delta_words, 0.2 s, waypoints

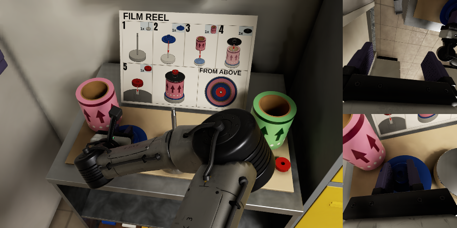R -163 612 473, 16 45 88, 98 0 -18, 27. L -419 351 457, 0 100 0, 99 0 -15, 94. Base. Camera 1607, -4 75 66, 100 5 0

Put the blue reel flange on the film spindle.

R right 9 up 52 near 2 close 27 L right 0 B500500500
